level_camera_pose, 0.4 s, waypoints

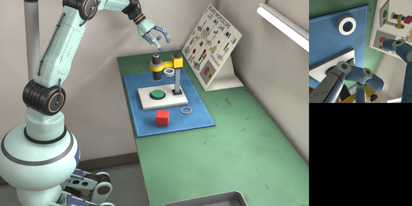R 5 700 1456, 58 77 -26, 70 -64 -31, 70, tips 0 28 101, 44 26 146, -44 26 146. Base. Camera 852, -2 58 82, 100 3 0
R501675614558577474570436469070t500500500i500500500m500500500 B500500500

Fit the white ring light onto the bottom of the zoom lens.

R502699614558577474570436469071t500501501i501500500
